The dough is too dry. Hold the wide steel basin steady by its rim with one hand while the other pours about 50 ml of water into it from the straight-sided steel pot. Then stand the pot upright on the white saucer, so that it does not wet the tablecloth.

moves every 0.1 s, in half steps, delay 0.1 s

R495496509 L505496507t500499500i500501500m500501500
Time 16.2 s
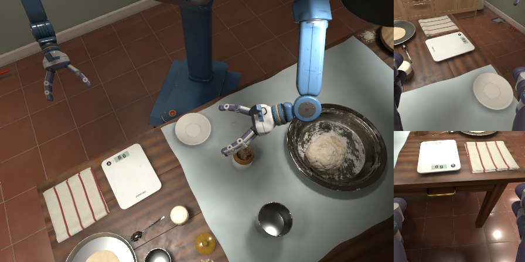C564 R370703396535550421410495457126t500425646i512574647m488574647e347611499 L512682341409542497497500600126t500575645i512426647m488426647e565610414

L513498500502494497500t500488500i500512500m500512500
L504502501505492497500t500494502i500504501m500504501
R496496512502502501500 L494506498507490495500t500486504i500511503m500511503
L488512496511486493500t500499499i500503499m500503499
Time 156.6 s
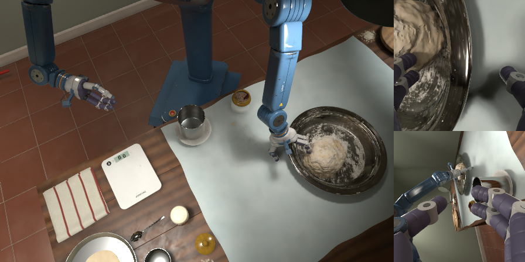C564 R418686372591525467475597503028t500477645i512522646m488522646e386610447 L577739342546586478411543485100t500559646i512442647m488442647e554621406

hold
Li500492498
L503488512
L499478514i500493498
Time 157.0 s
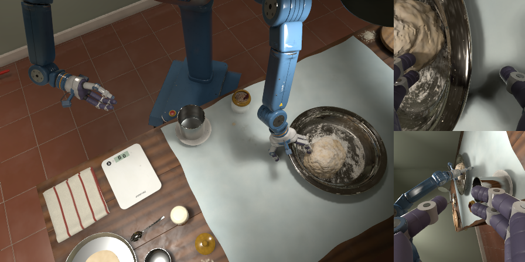C564 R418686372591525467475597503028t500477645i512522646m488522646e386610447 L577739342546586478411543485100t500559646i512441647m488442647e554621406

L493458522
L485442532501500498500i500496499
L480440538505508497500i500501500
L482448539511520493500i500506502
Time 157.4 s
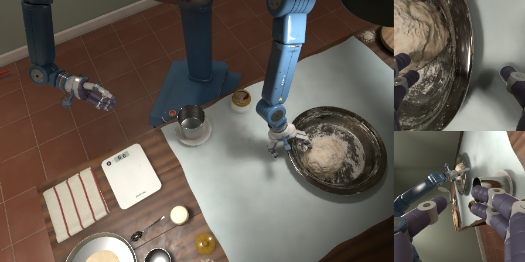C564 R418686372591525467475597503028t500477645i512522646m488522646e386610447 L575732344546586478411543485103t500559646i512435645m488442647e556615409

L485460539515528491500i500507502
L486468537517532491500i500505501
L489474537519532492500
L488474539517532491500
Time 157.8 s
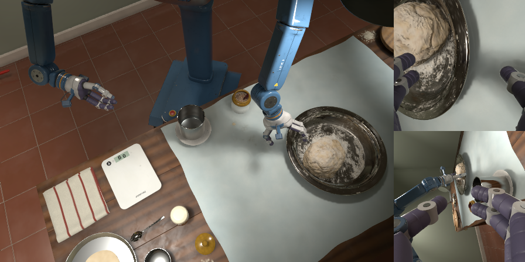C564 R418686372591525467475597503028t500477645i512522646m488522646e386610447 L570724351546586476413548506100t500559646i512441647m488442647e560606414

L488476541517532491500
L488478541517532491500
L488482541517532491500
L487484543517532491500
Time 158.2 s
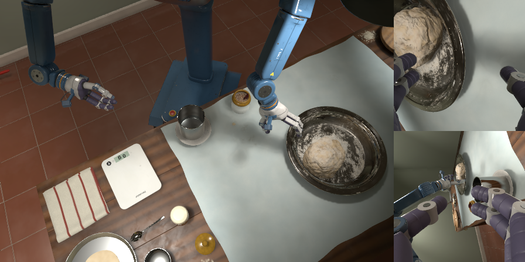C564 R418686372591525467475597503028t500477645i512522646m488522646e386610447 L566719357545586476420551532100t500559646i512442647m488442647e564602418

L488484544517532491500
L488486544519532489500
L487488546519532489500
L487490546517532491500
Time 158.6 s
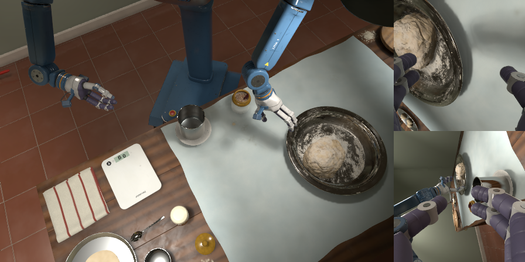C564 R418686372591525467475597503028t500477645i512522646m488522646e386610447 L562716365545586475435551556100t500559646i512442647m488442647e566599421

L487490546517532491500
L487492546519532489500
L485494544517534491500
L485496544517534491500
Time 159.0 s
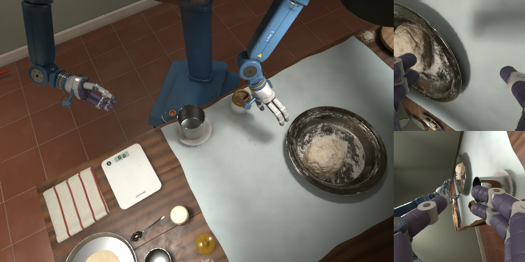C564 R418686372591525467474597503028t500477645i512522646m488522646e386610447 L557714373545586475454546576100t500559646i512442647m488442647e566596423

L487498543517532491500
L487498543519532489500
L484500543517532491500
L482502542517532491500
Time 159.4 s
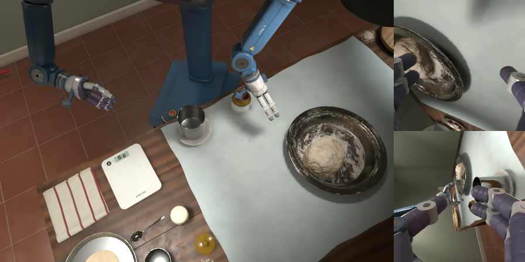C564 R418686372591525467474597503028t500477645i512522646m488522646e386610447 L553714380545586474478539590100t500559646i512442647m488442647e563594423

L484502540517532491500
L482504539517532491500
L479506540517532491500
L479508540516534490500
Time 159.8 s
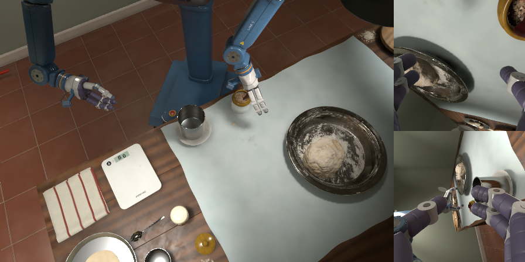C564 R418686372591525467474597503028t500477645i512522646m488522646e386610447 L548715388544586474503528596100t500559646i512442647m488442647e555591421

L478508538516534490500
L477510536517532491500
L476512534517532491500
L475514531516532490500
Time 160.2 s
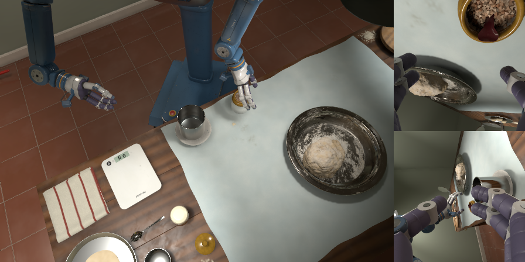C564 R418686372591525467474597503028t500477645i512522646m488522646e386610447 L542717395544586473528516595100t500559646i512442647m488442647e538588419

L477514530515530491500
L480512525513526493500
L486510517509518495500
L493508512505512497500
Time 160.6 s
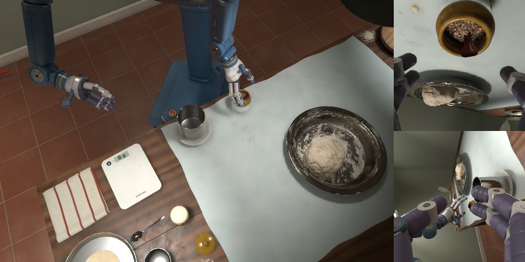C564 R418686372591525467475597503028t500477645i512522646m488522646e386610447 L536720400544586473548503588100t500559646i512442647m488442647e517588419

L497504510503506500500
hold
hold
hold
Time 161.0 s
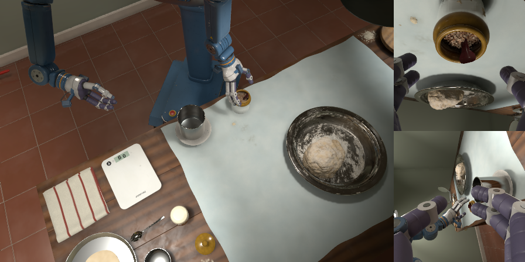C564 R418686372591525467475597503028t500477645i512522646m488522646e386610447 L535720401543586473553500585100t500559646i512442647m488442647e512589419

hold
hold
L502502507
hold
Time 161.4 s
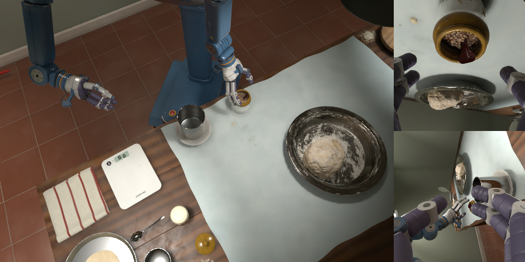C564 R418686372591525467475597503028t500477645i512522646m488522646e386610447 L535720401543586473553500585100t500559646i512442647m488442647e512589419

hold
hold
hold
hold
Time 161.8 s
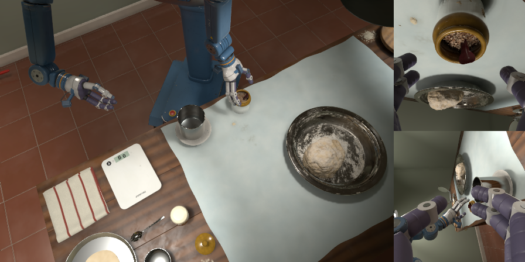C564 R418686372591525467475597503028t500477645i512522646m488522646e386610447 L535721401543586473553500585100t500559646i512442647m488442647e512589419

hold
hold
L503510505t500496500i500505500m500504500
L502522507
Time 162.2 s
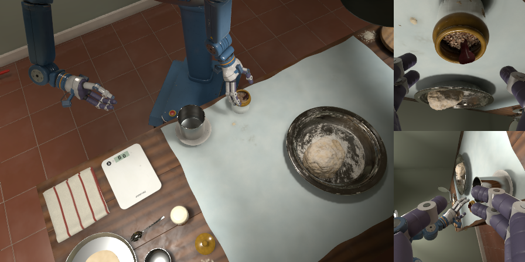C564 R418686372591525467475597503028t500477645i512522646m488522646e386610447 L535721401543586473553500585100t500559646i512442647m488442647e512589419

L501540506i500505500
L498552506498500499500t500498500m500503500
L498556506t500498500
L498548506t500501500i500502500m500501500
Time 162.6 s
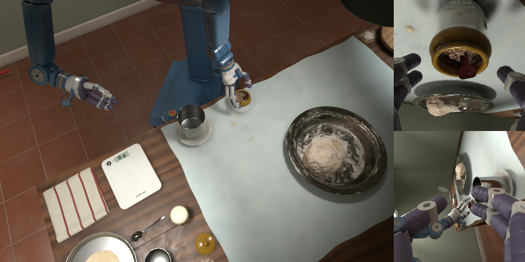C564 R418686372591525467474597503028t500477645i512522646m488522646e386610447 L535728401543586473553500585092t500555646i512447647m488446647e508597415

L499536507t500493500i500507500m500506500
L501526508t500498500i500503500m500502500
L502514507t500492500i500505500m500506500
Lt500502500i500497500m500498500
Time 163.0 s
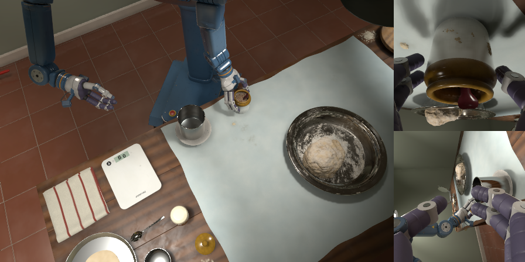C564 R418686372591525467474597503028t500477645i512522646m488522646e386610447 L534736401544586473553500585083t500551646i512451646m488450647e505606411

hold
Li500496500
hold
hold
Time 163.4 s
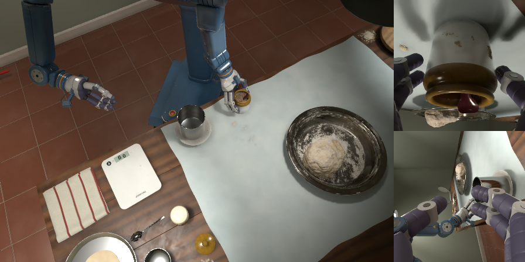C564 R418686372591525467475597503028t500477645i512522646m488522646e386610447 L534737401543586473553500585086t500553646i512449647m488449647e505607410

Lt500493500i500505500m500504500
hold
Li500505500m500504500
Li500505500m500504500
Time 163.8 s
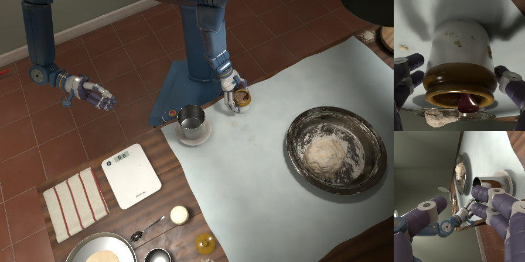C564 R418686372591525467475597503028t500477645i512522646m488522646e386610447 L534737401543586473553500585080t500548646i512452647m488451647e505606410

Li500505500m500504500
Li500505500m500504500
Lt500502500i500505500m500504500
Li500500501m500505500
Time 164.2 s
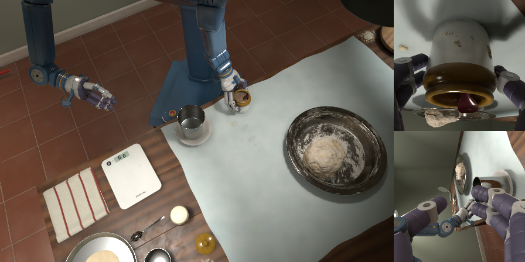C564 R418686372591525467475597503028t500477645i512522646m488522646e386610447 L534737401543586473553500585074t500547646i512456647m488455647e505606410

Li500499500m500505500
Lm500505500
Lt500495500i500504500m500503500
Lt500486499i500510499m500509499
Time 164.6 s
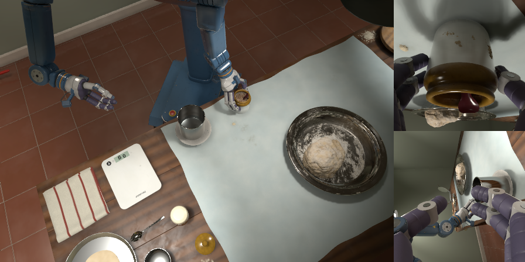C564 R418686372591525467475597503028t500477645i512522646m488522646e386610447 L534737401543586473553500585074t500549646i512456647m488459647e505606410

Lt500479497i500515498m500514497
Lt500479497i500516498m500516497
Lt500478497i500518498m500518497
hold
